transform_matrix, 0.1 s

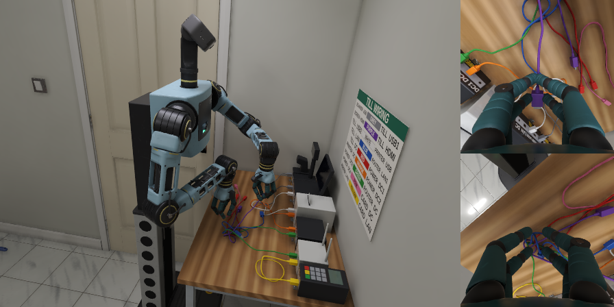R 217 -57 85, 0 0 -100, 56 83 0, 14, tips 19 -15 131, 19 15 131, -19 15 131, -19 -15 131. L 370 50 126, 0 0 -100, -85 53 0, 0, tips 18 3 130, 19 -6 132, -19 -15 131, -19 15 131. Base. Camera 367 -1021 798, -13 90 -41, 98 17 6
right matrix: -0.828 0.561 0.000 0.217 0.561 0.828 0.000 -0.057 0.000 0.000 -1.000 0.085; gripper: 0.014; thumb: 0.019 -0.015 0.131; index: 0.019 0.015 0.131; middle: -0.019 0.015 0.131; ring: -0.019 -0.015 0.131
left matrix: -0.533 -0.846 0.001 0.370 -0.846 0.533 -0.001 0.050 0.000 -0.002 -1.000 0.126; gripper: 0.000; thumb: 0.018 0.003 0.130; index: 0.019 -0.006 0.132; middle: -0.019 -0.015 0.131; ring: -0.019 0.015 0.131
base: 0.000 0.000 0.000

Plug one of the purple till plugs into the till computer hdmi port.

right matrix: -0.846 0.531 -0.053 0.220 0.530 0.847 0.034 -0.060 0.062 0.001 -0.998 0.083; index: 0.019 0.015 0.132; ring: -0.019 -0.015 0.132
left matrix: -0.533 -0.846 0.001 0.370 -0.846 0.533 0.000 0.050 0.000 -0.001 -1.000 0.126; thumb: 0.018 -0.024 0.111; index: 0.019 0.038 0.094; middle: -0.019 0.027 0.100; ring: -0.019 -0.027 0.100
